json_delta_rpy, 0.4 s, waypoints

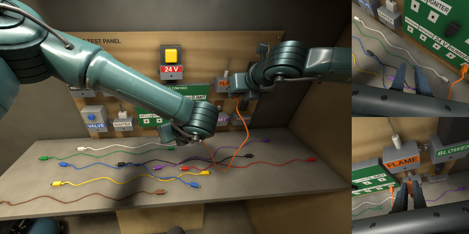R 556 -199 263, 73 6 -68, 7 -100 0, 12. L 470 27 165, 61 36 -70, 51 -86 -1, 20. Base. Head 0 35. Camera 117 0 479, 81 0 -58, 0 -100 0

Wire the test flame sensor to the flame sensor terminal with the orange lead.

{"right": {"position": {"x": 6.6, "y": 0.9, "z": -0.4}, "rotation": {"roll": 0.1, "pitch": -0.1, "yaw": 0.1}, "grip": 0.00}, "left": {"position": {"x": -6.0, "y": 10.0, "z": 1.6}, "rotation": {"roll": 0.2, "pitch": 0.2, "yaw": 0.2}}, "base": {"forward": 0.2, "left": 0.0, "turn_left": 0.0}}
